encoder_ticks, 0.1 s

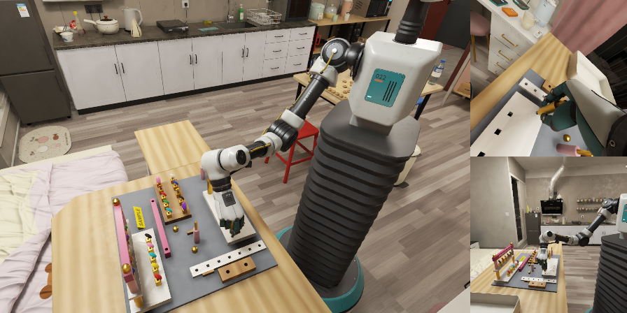R joints 30 13 77 45 -90 -59, 543 -235 81, 1 0 -100, 48 88 1, 12, tips 15 31 124, 25 58 126, 6 59 125, -10 42 56, -22 42 51. Torso joints 452. Base. Camera 1011 55 801, -66 -42 -62, -56 82 5
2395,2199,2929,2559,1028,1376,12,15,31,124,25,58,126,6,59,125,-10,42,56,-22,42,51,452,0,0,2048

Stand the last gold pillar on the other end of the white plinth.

2395,2198,2928,2558,1029,1375,0,17,43,121,23,51,124,6,55,123,-11,42,57,-21,41,51,452,0,0,2048
